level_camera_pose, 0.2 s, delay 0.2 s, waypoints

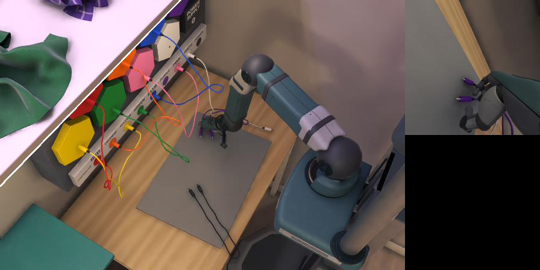R 65 1467 1000, 19 94 29, -88 4 47, 18, tips 17 23 106, 17 68 108, 6 44 74. Base. Camera 1493, 1 83 55, 100 -1 0
R516867500519594529412504547018t500500500i500500500m500500500 B500500500

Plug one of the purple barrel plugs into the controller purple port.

R517868501518594529413501549015t500503500i500498500
